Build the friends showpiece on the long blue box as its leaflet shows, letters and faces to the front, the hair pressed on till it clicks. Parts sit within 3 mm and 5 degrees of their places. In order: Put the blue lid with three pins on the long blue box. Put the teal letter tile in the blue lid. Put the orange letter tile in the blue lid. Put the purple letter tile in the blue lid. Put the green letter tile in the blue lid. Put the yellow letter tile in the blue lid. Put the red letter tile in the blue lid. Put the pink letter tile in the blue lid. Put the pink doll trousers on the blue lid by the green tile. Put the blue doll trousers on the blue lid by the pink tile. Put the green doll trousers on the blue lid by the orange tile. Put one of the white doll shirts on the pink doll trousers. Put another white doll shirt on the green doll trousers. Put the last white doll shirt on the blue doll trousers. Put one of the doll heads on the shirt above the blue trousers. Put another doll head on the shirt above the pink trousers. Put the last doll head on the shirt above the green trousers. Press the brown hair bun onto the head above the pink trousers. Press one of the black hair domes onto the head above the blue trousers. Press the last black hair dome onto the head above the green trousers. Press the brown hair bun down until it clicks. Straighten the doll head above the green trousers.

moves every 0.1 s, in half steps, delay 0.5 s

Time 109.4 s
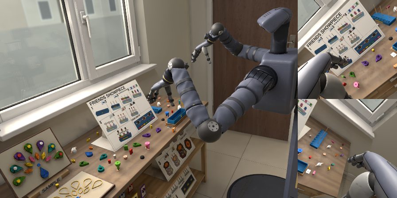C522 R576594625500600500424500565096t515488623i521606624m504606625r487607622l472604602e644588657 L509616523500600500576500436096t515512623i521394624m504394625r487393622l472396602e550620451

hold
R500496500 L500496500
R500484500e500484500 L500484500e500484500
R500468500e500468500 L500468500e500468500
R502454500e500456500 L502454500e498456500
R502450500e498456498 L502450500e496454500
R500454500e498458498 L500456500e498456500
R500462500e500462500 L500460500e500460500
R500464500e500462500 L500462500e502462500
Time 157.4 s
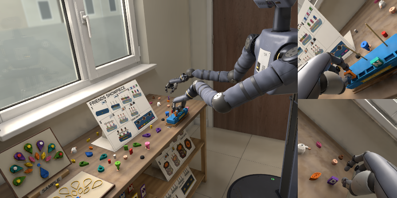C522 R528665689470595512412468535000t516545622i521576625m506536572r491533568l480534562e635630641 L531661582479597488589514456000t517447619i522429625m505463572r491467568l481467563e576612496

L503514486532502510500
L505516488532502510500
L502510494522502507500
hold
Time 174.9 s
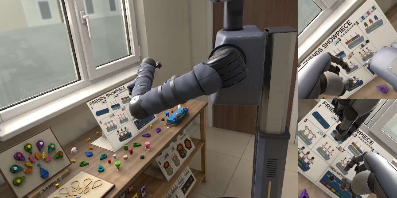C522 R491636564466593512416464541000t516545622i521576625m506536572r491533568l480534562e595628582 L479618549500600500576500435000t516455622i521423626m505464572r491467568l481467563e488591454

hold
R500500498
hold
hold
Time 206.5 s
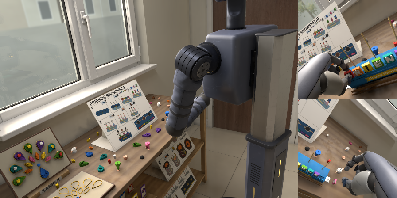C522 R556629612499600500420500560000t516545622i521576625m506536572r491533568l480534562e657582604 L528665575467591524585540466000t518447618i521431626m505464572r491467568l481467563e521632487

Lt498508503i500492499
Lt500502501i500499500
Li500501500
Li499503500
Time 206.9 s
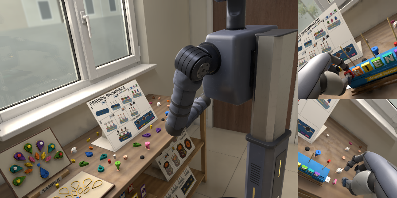C522 R556629612499600500420500560000t516545622i521576625m506536572r491533568l480534562e657582604 L528665575466591524585541465000t518448619i521429626m505464572r491467568l481467563e520632488

Lt500499500i500502500
Li500501500
hold
hold
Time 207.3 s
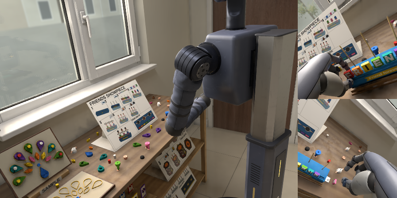C522 R556629612499600500420500560000t516545622i521576625m506536572r491533568l480534562e657582604 L528666575466591524585541465000t516456623i521421625m505464572r491467568l481467563e520632488

R500514504502514500500 L502476498t499527502i496501500m501493503r499495499l499496498
R499532510504528502500 L506454494498502500500
R497548514506540506500 L513446487496510494500t499523501i496501500m500494502l500497499
R497560518508550506500 L515454481495520488500i497500500m500498500l500499500
R497566518510558507500 L505466480489536481500m500499499r500498500l500499500e445492473
R497568518512560505500 L493474484483550477500
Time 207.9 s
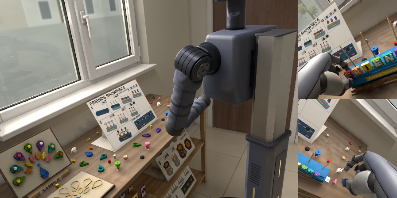C522 R556629612499600500421499561000t516545622i521576625m506536572r491533568l480534562e657582604 L528665575466591524585541465000t516455623i521423625m506464573r491467568l480467562e520632488

R495570520512560503500 L481478483479558479500
R495570520512560503500 L477480481479562481500r500499500l500499499
R495566520512558503500e435554476 L473484478481564485500e400454458
R495562518512554501500 L469484476483566489500
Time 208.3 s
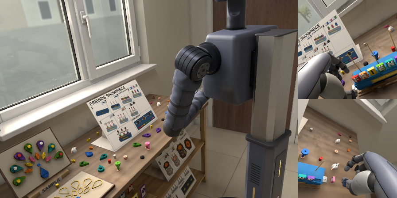C522 R555640616496600505444494583000t516545622i521576625m506536572r491533568l480534562e653590602 L532655573475594524583534455026t515481624i516424625m506457575r490462567l479463561e518632486

R495550514510544499500 L465486472482566491500
R498536508508530498500 L466490470484568493500
R500516506504516498500 L466492470486568497500
R502506502 L464496468488568499500
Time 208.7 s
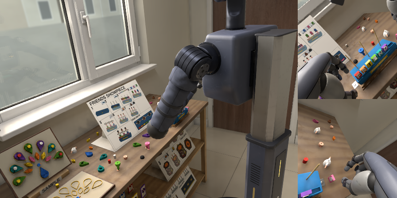C522 R555655620497599514485486598000t516545622i521576625m506536572r491533568l480534562e642603597 L529650568498599516559514420027t515482624i515424625m506456574r490461566l479462560e501628478

L464498466490568499500
L462502462494568502500
L460506460496568502500
L460510456496568502500
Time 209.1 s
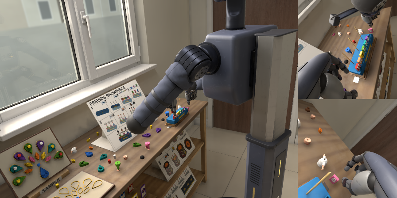C522 R554664623503598521513479597000t516545622i521576625m506536572r491533568l480534562e631611592 L522648562507600502513501401027t515482624i515424625m506456574r490460566l479461560e481615470

L461512454498570502500
L461516452500570500500
L457518450502570500500
L455522445502570500500
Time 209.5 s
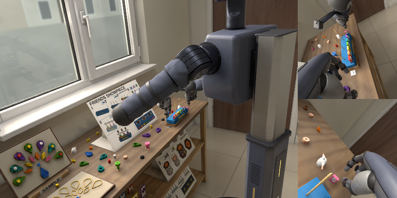C522 R554664624503598520514479597000t516545622i521576625m506536572r491533568l480534562e630612592 L515648553504600493464495407027t515482624i515424625m506456574r490460566l479461560e469601464

L451526443504570498500
L445528441504568496500
L437530438504568496500
L433532438504566496500
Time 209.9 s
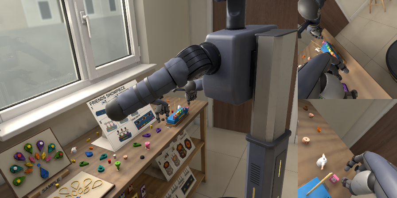C522 R554664624503598520514479597000t516545622i521576625m506536572r491533568l480534562e630612592 L506650543499600492423494437027t515482624i515424625m506456574r490460566l479461560e464593459

L443528449502554494500
L456522462502538496500
L477512481500520498500
L492504494
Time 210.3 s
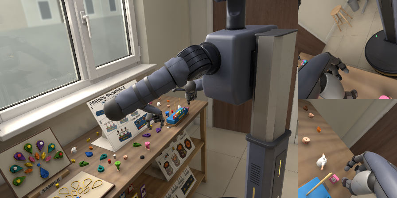C522 R554664624503598520514479597000t516545622i521576625m506536572r491533568l480534562e630612592 L495656531497600497402497482027t515482624i515424625m506456574r490460566l479461560e464591456

L500500500
L500500500500500502500
hold
R498502500
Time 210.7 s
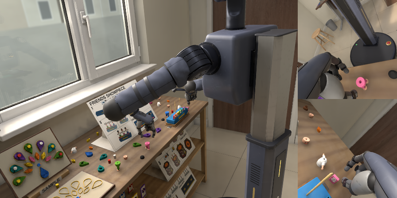C522 R554664624503598520514479597000t516545622i521576625m506536572r491533568l480534562e630612592 L484661521500600501401500517027t515482624i515424625m506456574r490460566l479461560e464590455

R492520502 L500500500
R486538501
R490546501
R496542500
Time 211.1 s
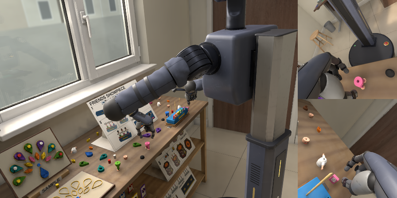C522 R554664624503598520514479597000t516545622i521576625m506536572r491533568l480534562e630612592 L484661521500600500402500518027t515482624i515424625m506456574r490460566l479461560e464591455

R500526500
hold
hold
hold
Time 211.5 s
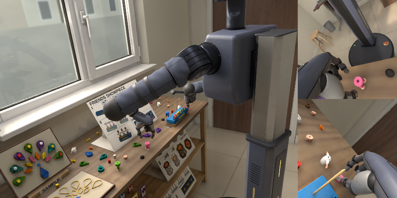C522 R552670624503598520514479597000t516545622i521576625m506536572r491533568l480534562e628613590 L484661521500600500402500518027t515482624i515424625m506456574r490460566l479461560e464591455

Rt502508497i500492500
hold
hold
hold
Rt500505497i500496500
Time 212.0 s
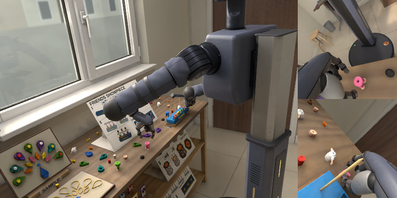C522 R552674624503598521514479597000t516545622i521576625m506536572r491533568l480534562e626615588 L484661521500600500402500518027t515482624i515424625m506456574r490460566l479461560e464591455

Rt501507496i500495500
Rt501508495i500493500
Rt501508495i500492499
Rt501508495i499491498
